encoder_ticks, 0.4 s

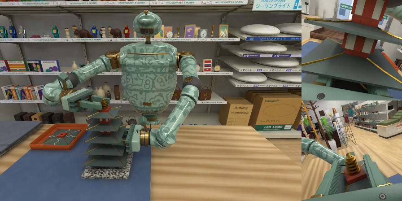R joints 74 40 -64 75 -44 58 -97, 609 -93 270, 17 98 -6, 99 -17 -1, 42. L joints 84 6 -120 42 -123 -66 69, 609 -82 133, 9 -100 0, -100 -9 0, 45. Torso joints 309. Base. Camera 1048 128 459, -93 -11 -36, -11 99 0
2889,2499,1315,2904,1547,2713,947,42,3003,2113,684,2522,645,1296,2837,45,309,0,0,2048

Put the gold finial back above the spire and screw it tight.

2889,2581,1331,2952,1546,2759,949,42,3003,2114,685,2522,645,1296,2837,35,309,0,0,2048
